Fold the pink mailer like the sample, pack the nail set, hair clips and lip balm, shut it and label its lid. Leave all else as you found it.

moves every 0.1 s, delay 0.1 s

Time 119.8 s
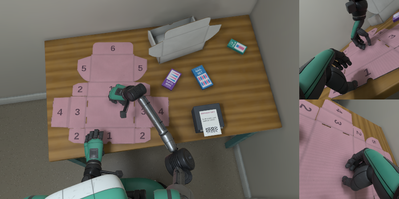C572 R465822353505600498408506539023t515528624i521566626m504566626r488566622l472569609e530792279 L449813304498588547503547412045t515483624i521423625m504423625r488423622l473421609e381807215

Ri503512501
L497506504500501500500e492498503
L493517508500503500500e484494503
L492524510500503500500e483492501
L495521507e490495499
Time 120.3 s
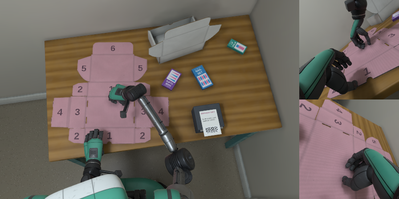C572 R465823353506600498408506539023t515528624i521567625m504566625r488566622l472569609e530792279 L447818306499588547501547412045t515483624i521423625m504423625r488423622l473421609e376805216

L499513503500501500500e497498498
L500507501
L500504502
Ri502510502m500499500
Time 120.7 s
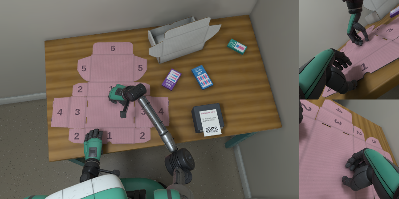C572 R466823353506600499408506539024t515528624i521567625m504566625r488566622l472569609e530792279 L447822307500588548500548412043t515481624i521423625m504423625r488423622l473421609e375804215

Lt500504501
Ri502510503
L500501504t500505501
R503522495i502510503 L500500506
Ri502510503 L499500510t501505500
L499501513t501503500
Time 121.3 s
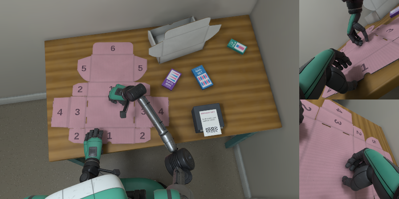C572 R465823353506600499408506539023t515528624i521566625m504565625r488566622l472569609e530792279 L447821307500588547500547412045t514483625i521423625m504423625r488423622l473421609e376805216

Ri502510503 L500502514
L500503512
L499504509t501496500
Ri502509502 Lt502492500
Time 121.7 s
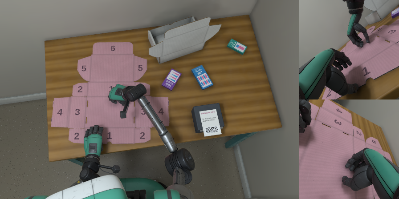C572 R465823353506600499408506540023t515528624i521566626m504565625r488566622l472569609e530792279 L447820311500588547500547412053t514491624i521423625m504423625r488423622l473421609e377806218

Lt502490500
Lt502489500
Lt502487500
Lt503486500
Lt503484500
Ri503508501 L499504508t503483499
Lt503482499
Lt503480498
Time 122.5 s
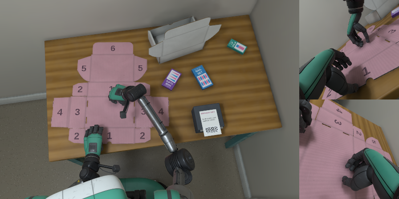C572 R465823353506600499408506540023t515528624i521567626m504565625r488566622l472569609e530792279 L447820311500589546500546411052t514491625i521423625m504423625r488423622l473421609e378806219

Lt504479498
Lt504478498
R503523495 Lt504476497
Ri503507502 L499503507t504475497
Rm500501500 L499501506t504474496
Ri502506502 L499499506t504473496
R503523495 L499496507t504473496
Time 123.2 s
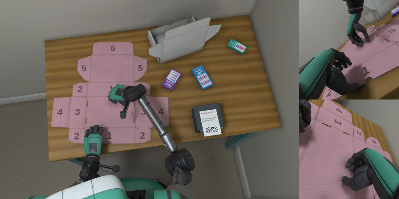C572 R465823353506600499408506540023t515528624i521567625m504565625r488566622l472569609e530792279 L447821310500589545500545411051t514489625i521423625m504423625r488423622l473421609e378806219

Ri502506503 L500492508t504472495
R503523495 L500488509t504471495
L499485510
L499482513t505470494
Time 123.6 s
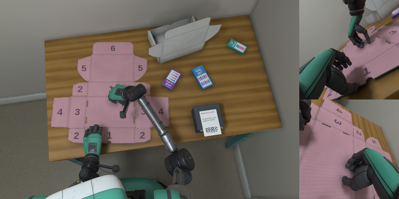C572 R465823353506600499408505540023t515528624i521566625m504566625r488566622l472569609e530792279 L447818310500589546500546411050t514488625i521423625m504423625r488423622l473421609e378806219

L500480516t505470493
L500481520t505469493e505503518
L500487518t505470493
hold
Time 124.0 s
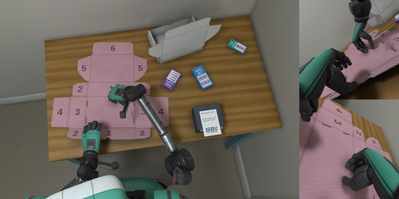C572 R465823353506600499408505540023t515528624i521566626m504566625r488566622l472569609e530792279 L447809313500589546500546411045t514483624i521423625m504423625r488423622l473421609e380807224

hold
Lt499513504
Lt497523506
Lt496523505
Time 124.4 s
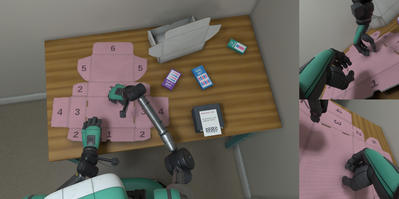C572 R465823353505600499408505539022t515528624i521564625m504566625r488566622l472569609e530792279 L447808317500588547500547412021t519459619i521423625m504423625r488423622l473421609e381807226

L500500502t498513502
R504523494i502509502 L500500501
L500500501
Lt500501500
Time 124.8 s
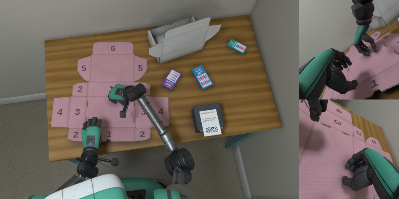C572 R465823353505600499408505540022t515528624i521565625m504566625r488566622l472569609e530792279 L447808316500588548500548412044t515482624i521423625m504423625r488423622l473421609e381807226

hold
hold
L500499490
Ri502509502 L500500478
L500511474
